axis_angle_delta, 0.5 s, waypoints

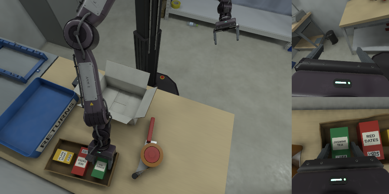R 393 -684 37, 31 -43 -85, -81 -59 0, 68. L 289 299 154, 72 -54 -43, -69 -58 -43, 110. Base. Camera 577 -576 834, -37 30 -88, 63 78 1

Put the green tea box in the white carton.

right position: 0.1 -0.2 -0.4; rotation: -0.93 -0.34 -0.13 0.2; gripper: 2.8
left position: 0.0 0.0 0.0
base: 0.0 0.0 0.0
